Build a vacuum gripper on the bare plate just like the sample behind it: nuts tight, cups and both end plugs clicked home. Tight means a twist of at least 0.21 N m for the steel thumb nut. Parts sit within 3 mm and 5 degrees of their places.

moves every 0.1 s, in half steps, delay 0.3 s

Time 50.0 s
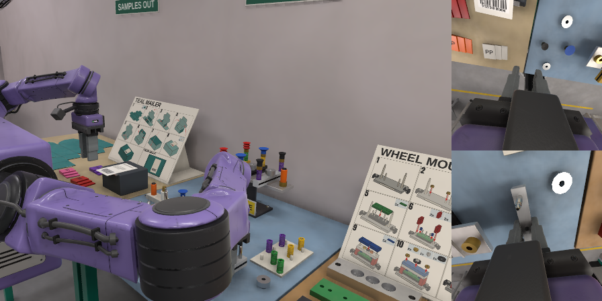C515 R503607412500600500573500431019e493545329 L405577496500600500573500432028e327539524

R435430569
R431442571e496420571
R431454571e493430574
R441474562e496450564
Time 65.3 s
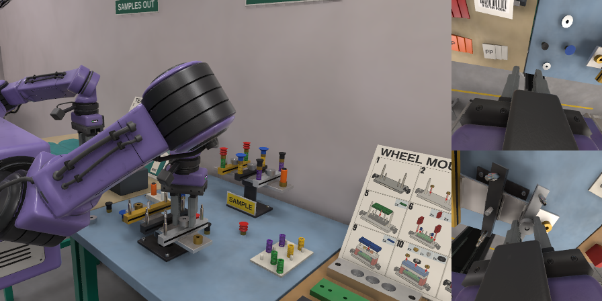C515 R481595435500600500593500464027e489512356 L404577496500600500573500432028e327539524

R498504501501634502500e449448524
R498504501501634502500
R498504501500634500500e440448533
R498504501500636500500
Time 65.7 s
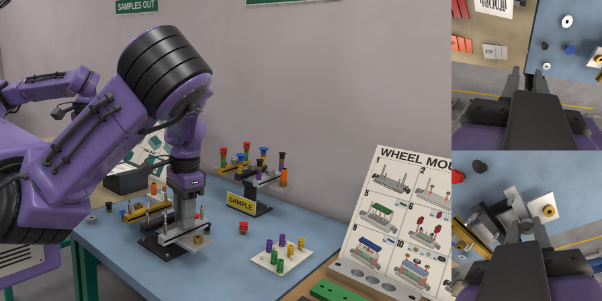C515 R481595435500600500536500407027e481503360 L405577496500600500573500432028e327539524

R498504501500636500500e432456540
R498504501500628500500
R498502501500588500500
hold
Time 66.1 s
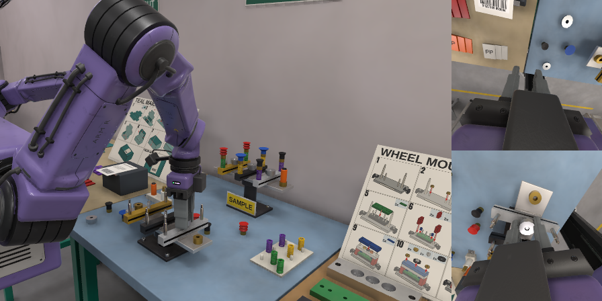C515 R481595435500600500455500411027e469494366 L405577496500600500573500432028e327539524

R499502503500512500500
hold
hold
R499504503500498500511
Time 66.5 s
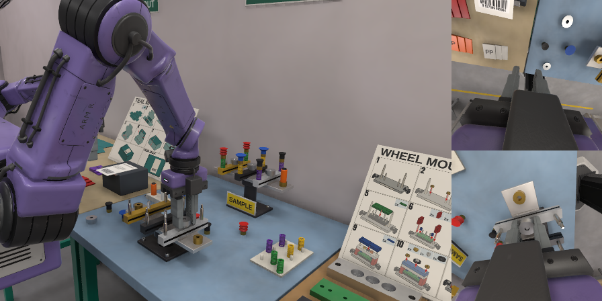C515 R481595435500600500424500435027e463491370 L404577496500600500573500432028e327539524

hold
R500502500500490500500
R499500498500452500500e530514479
R499498498500410500500
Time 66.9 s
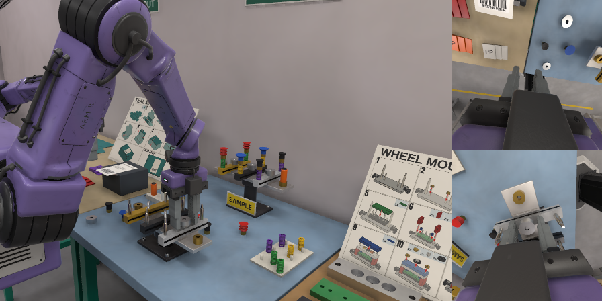C515 R481596435500600500424500435038e462490371 L405577496500600500573500432028e327539524

R500500500500378500500e569540457
R502500499500368500500
R500500500500366500500e571552461
R500498500500366500500
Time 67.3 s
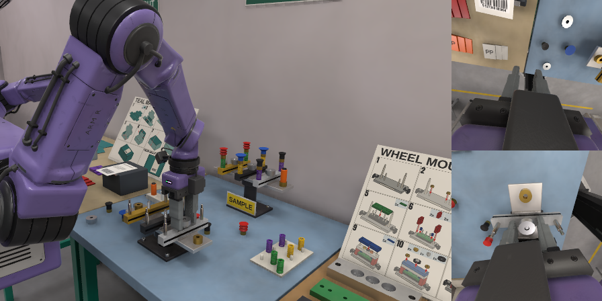C515 R481596435500600500460500408038e470494366 L404577496500600500573500432028e327539524

R500498500500366500500e561556469
R500500500500366500500
R500500500500368500500e549558478
R500500500500368500500
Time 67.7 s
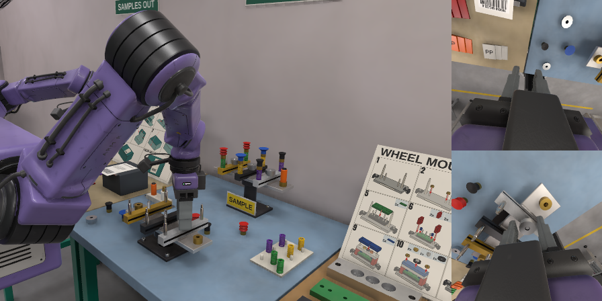C515 R481595435500600500542500409038e482504360 L405577496500600500573500432028e327539524

R500500500500366500500e541554484
R500500500500366500500
R500500500500366500500e533550491
R500500500499366498500
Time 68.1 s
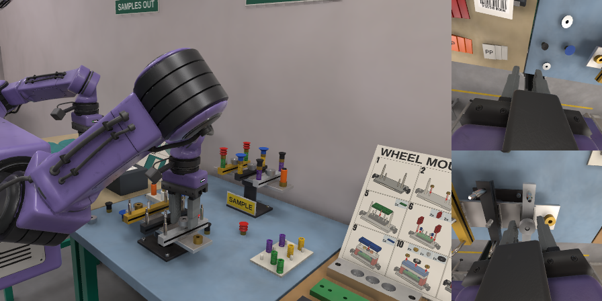C515 R481595435500600500595500470038e490514356 L405577496500600500573500432028e327539524

R500500500500366500500
R500500500500366500500e521542494
R500500500500368500500
R500500500500368500500
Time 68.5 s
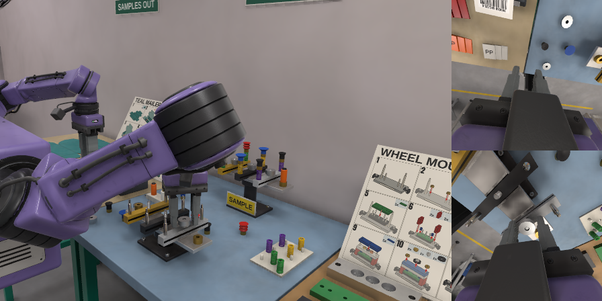C515 R481595435500600500586500551038e495522355 L405577496500600500573500432028e327539524

R500500500500366500500e516536496
R500500500500366500500
R500502500502366499500
R500500500502366499500
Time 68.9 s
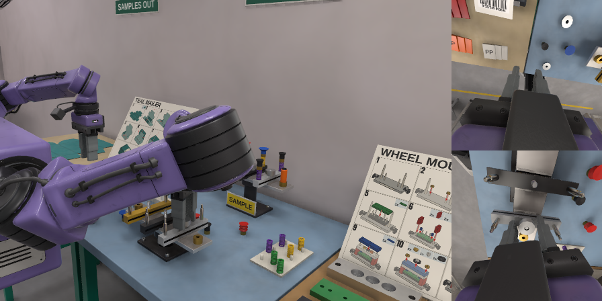C515 R481595435500600500521500598038e498528354 L405577496500600500573500432028e327539524

R499500498500366500500e511532500
R500500500500366500500
R500500500500366500500
R500500500500366500500
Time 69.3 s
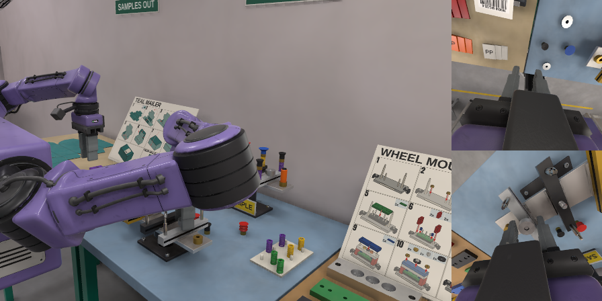C515 R481595435500600500441500581038e500534354 L405577496500600500573500432028e327539524

R500500500500366500500
R498500501500366500500e508528503
R500500500500366500500
R500500500500374500500
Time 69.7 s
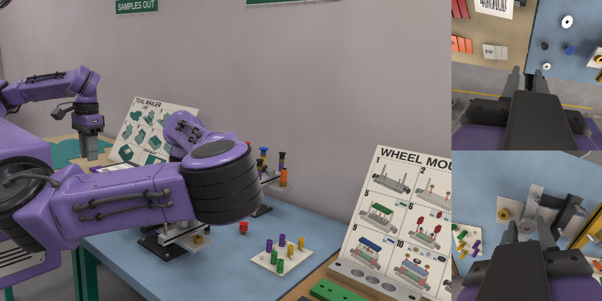C515 R481595435500600500401500510038e502538354 L405577496500600500573500432028e327539524

R500500500500412500500
hold
hold
hold
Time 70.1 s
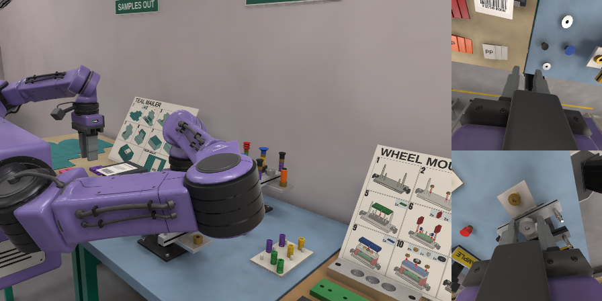C515 R481595435500600500421500439038e503542354 L405577496500600500573500432028e327539524

hold
R500500500500500500462
hold
hold
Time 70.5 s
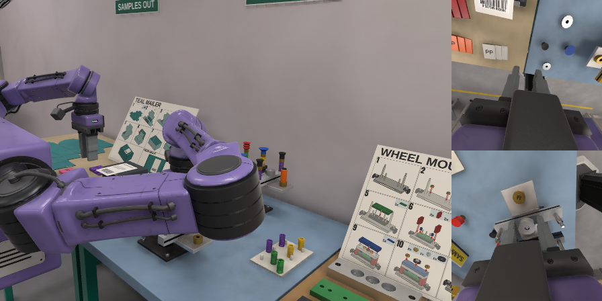C515 R481595435500600500424500435038e503543354 L405577496500600500573500432028e327539524

hold
R500500500500526500500
R500500500500570500500
R500500500500608500500e497486497
R500500500500628500500
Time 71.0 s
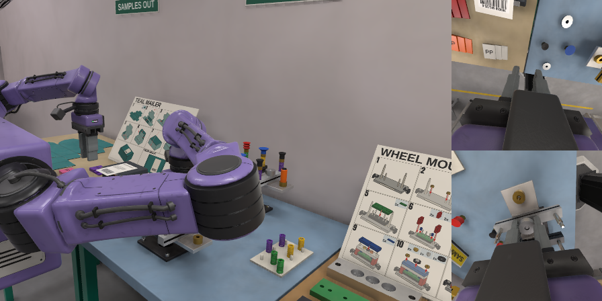C515 R481595435500600500423500436027e503542354 L405577496500600500573500432028e327539524

R500500500500634500500
R500500500500634500500
R500500500500634500500e494478496
R500500500500634500500
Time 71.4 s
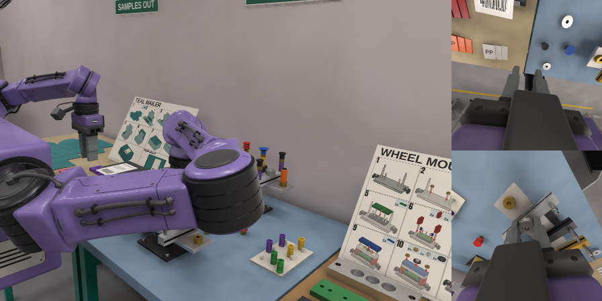C515 R481595435500600500400500495027e502539354 L405577496500600500573500432028e327539524

R498500501500634500500
R498500501500634500500
R498500501500634500500e491474499
R498500501500634500500
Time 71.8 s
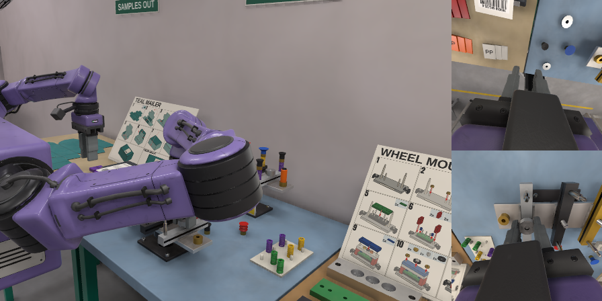C515 R481595435500600500430500571027e500534354 L405577496500600500573500432028e327539524

R498500501500634500500
R498500501500634500500e487468501
R498500501500634500500
R498500501500634500500
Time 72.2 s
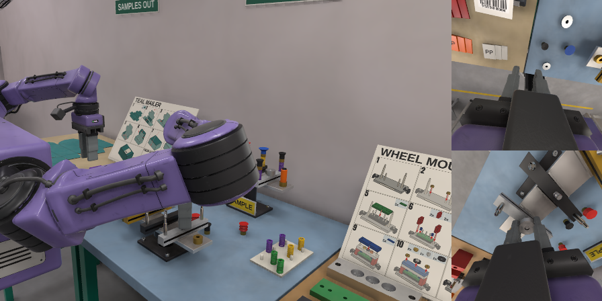C515 R481595435500600500505500600027e498529354 L405577496500600500573500432028e327539524

R498500501500634500500e481462506
R499500503500636500500
R499500503500634500500e477460507
R499500503500634500500
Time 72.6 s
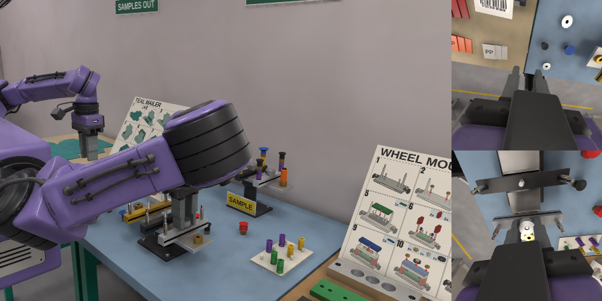C515 R481595435500600500578500563027e495522354 L405577496500600500573500432028e327539524

R499500503500634500500e470454512
R499500503500634500500
R499500503500634500500e462448517
R499500503500634500500
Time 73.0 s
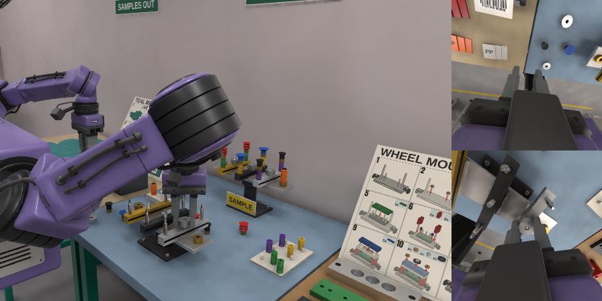C515 R481595435500600500600500495027e492517355 L405577496500600500573500432028e327539524

R501500502500634500500e453446523
R501502502500634500500
R501502502500634500500e443448529
R501502502500634500500
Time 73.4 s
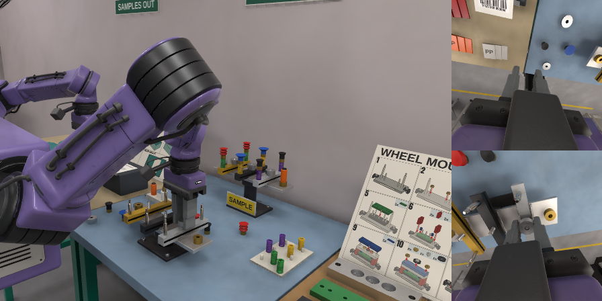C515 R481596435500600500555500416027e483505359 L405577496500600500573500432028e327539524

R501502502500634500500e435454537
R500500500500634500500
R500500500500610500500
R500500500500566500500
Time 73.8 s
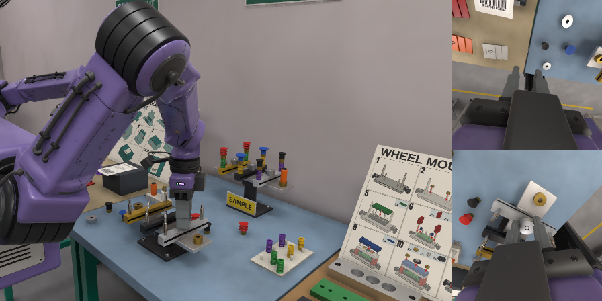C515 R481596435500600500474500403027e471495365 L404577496500600500573500432028e327539524

hold
hold
hold
hold
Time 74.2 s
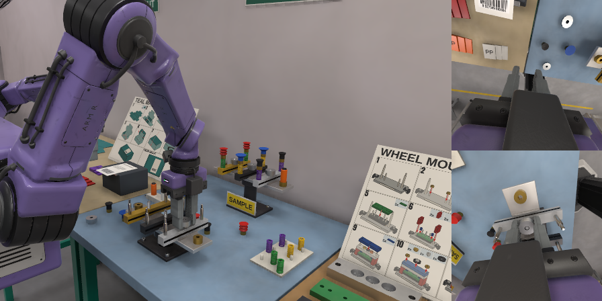C515 R481596435500600500424500435027e463491370 L404577497500600500573500432028e327539524

R500500500500498500511
Re507504497
hold
hold
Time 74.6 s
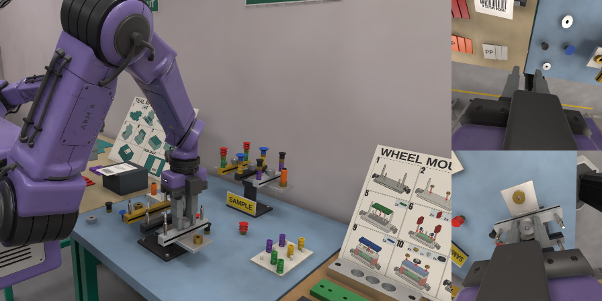C515 R481596435500600500424500435038e463491370 L405577496500600500573500432028e327539524

R500500500500476500500
R500500500500432500500e538520476
R500500500500392500500
R502500499500372500500e570546459
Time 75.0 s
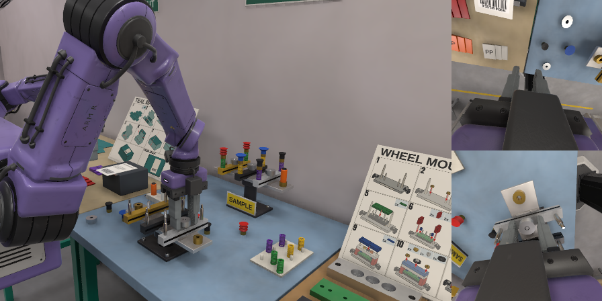C515 R481596435500600500427500432038e464491369 L405577496500600500573500432028e327539524

R502502499500366500500
R500500500500366500500e568556464
R500500500500366500500
R500500500500366500500e558558473
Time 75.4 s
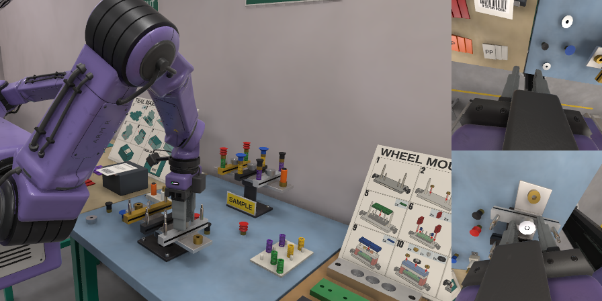C515 R481596435500600500490500400038e476498363 L405577496500600500573500432028e327539524

R500500500500366500500
R500500500500366500500e546556481
R500500500500368500500
R500500500500368500500e535554486
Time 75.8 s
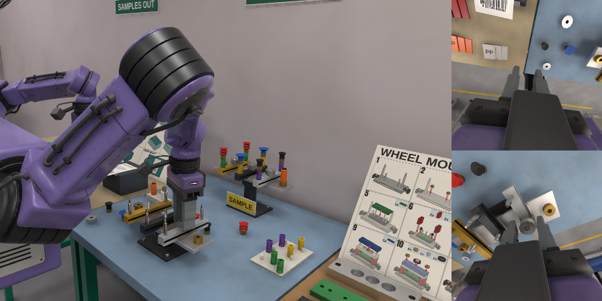C515 R481596435500600500568500426038e486508358 L405577496500600500573500432028e327539524

R500500500500366500500
R500500500500366500500
R500500500500366500500e525544492
R500500500500366500500
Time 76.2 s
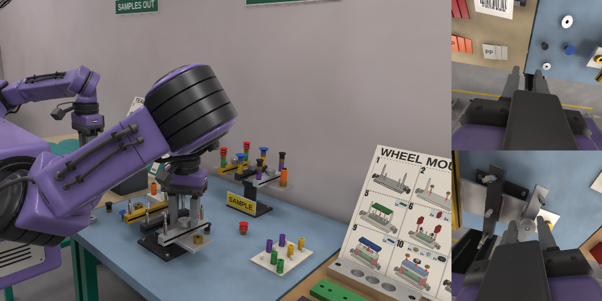C515 R481596435500600500600500501038e493518355 L404577496500600500573500432028e327539524

R500500500502366499500
R500500500502366499500e517538495
R500502500500366500500
R500502500499366498500
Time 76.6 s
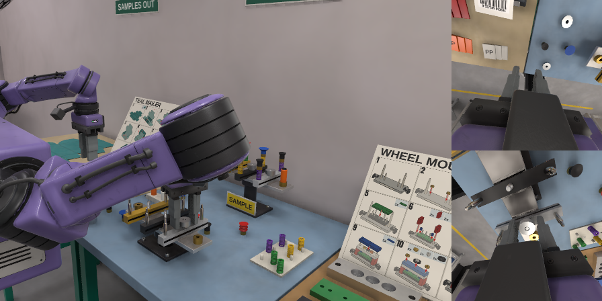C515 R481596435500600500566500575038e497525354 L405577496500600500573500432028e327539524

R500500500500366500500e513532499
R500500500500366500500
R499500498500366500500
R500500500500368500500
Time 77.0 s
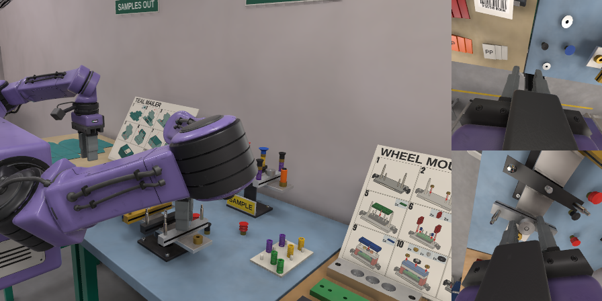C515 R481596435500600500489500599038e499531354 L405577496500600500573500432028e327539524

R500500500500366500500e510530498
R500500500500366500500
R500500500500366500500
R500500500500366500500
